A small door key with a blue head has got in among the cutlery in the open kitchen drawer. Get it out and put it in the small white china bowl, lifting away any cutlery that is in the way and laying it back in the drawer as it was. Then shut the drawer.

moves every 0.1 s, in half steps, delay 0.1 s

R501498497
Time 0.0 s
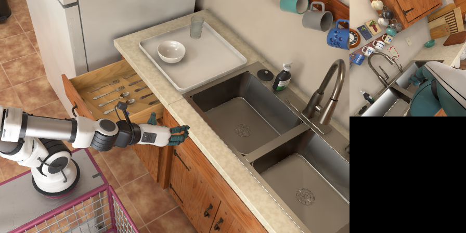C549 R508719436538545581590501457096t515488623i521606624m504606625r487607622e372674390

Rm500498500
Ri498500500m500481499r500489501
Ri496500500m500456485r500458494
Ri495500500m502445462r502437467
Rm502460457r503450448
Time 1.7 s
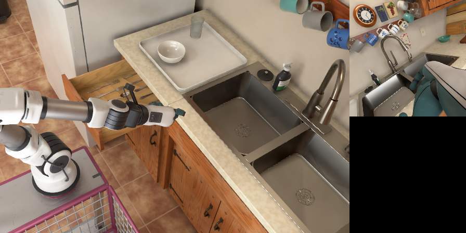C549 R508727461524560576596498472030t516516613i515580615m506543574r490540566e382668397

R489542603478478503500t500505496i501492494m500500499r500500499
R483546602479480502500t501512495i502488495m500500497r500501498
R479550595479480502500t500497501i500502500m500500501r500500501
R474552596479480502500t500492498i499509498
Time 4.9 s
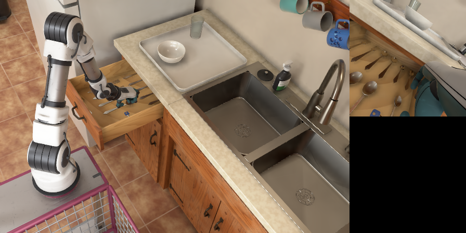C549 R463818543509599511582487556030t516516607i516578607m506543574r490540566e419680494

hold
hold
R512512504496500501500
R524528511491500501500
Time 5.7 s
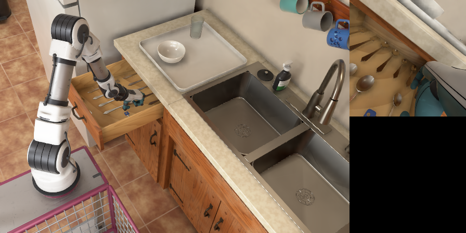C549 R470827546506600500582495557030t516516607i516578607m506543574r490540566e421687501

R543552517483500504500
R537554516486500504500
R525550510492500503500
R514548503496500501500
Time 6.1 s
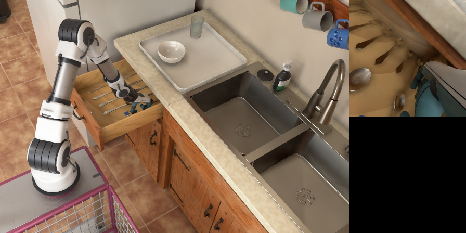C549 R479839550503599489582504557030t516516607i516578607m506543574r490540566e423698512

R503534501
R499522498t500503499i500495500
R498510497t501504499
R499504498t501505499i501495500
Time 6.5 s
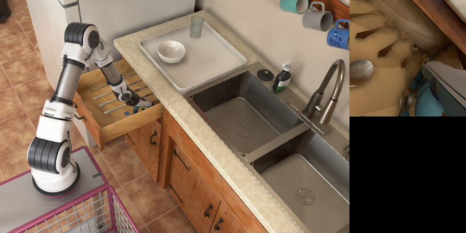C549 R479846550503599488582505557027t516517607i516576607m506543574r490540566e426705516

Rt501505500i501495500
Ri501495500
Rt500498500i499500500
Rt500501500i500498499m500500499r500500499
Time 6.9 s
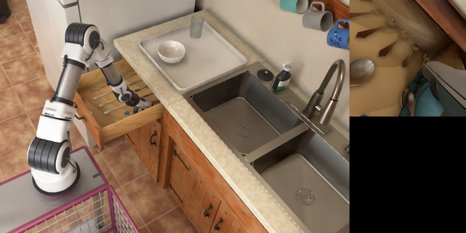C549 R479846550503599488582505557022t516521606i517571608m506543574r490540566e427705517

Rt500503499i500496498m500500497r500500497
hold
R499496498t501504500i501495499m500500497r500500497
R501488497t501503500m500500497r500500497
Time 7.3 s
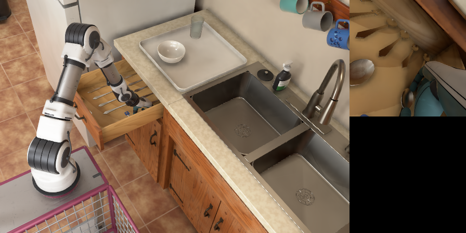C549 R479847550503599488582505557021t516521606i517571607m506543572r490540563e427705517

R501478497m500500497r500500497
R502466499t500504499m500500497r500500497
R503460501500496500500t500505499i500496499m500500497r500501498
R507468503500484500500
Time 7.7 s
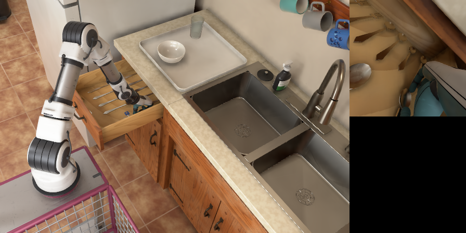C549 R480842550503599488582505558019t517522606i517569607m506544568r490540559e425703515

R511480502500472500500m500500497r500501498
R514496503499468498500
R511506505500470500500e568502477
R505520504500478500500m500501498r499501499e560514489
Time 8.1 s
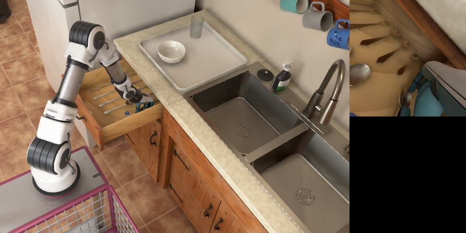C549 R482840551506599488570505572019t517523607i517569607m506544565r490541557e433699510

R504524499501488502500
R499524498
R501516497t500503499i501496499r500501499
Rt500501500i500499500r501500500
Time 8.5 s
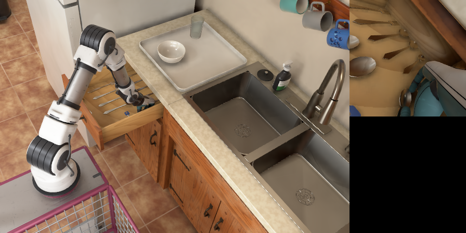C549 R483845552506599488564505577019t517523607i517569607m506545563r489542557e442702509

Rt500499500i500501500r500499500
Rt500496500i500504500
Rt498494500i499506500
Rt498493501i499508500m500499505r500499504
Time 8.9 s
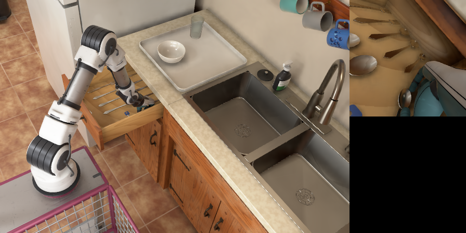C549 R483846552506599489564505577023t517520607i517572607m506545563r490542557e442703509

Rt499496500m500500506r501499505
Rt501498500m500500506r500500506
Rm500500506r500499505
Rm500499505r500499504
